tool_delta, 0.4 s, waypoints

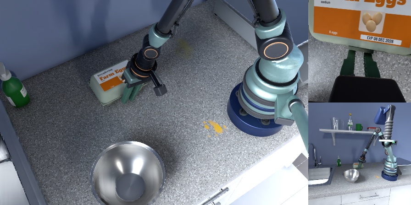R -81 754 535, -31 95 2, 79 25 56, 14. Camera 786, 0 82 57, 100 0 0

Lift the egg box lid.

R510497494501498498500
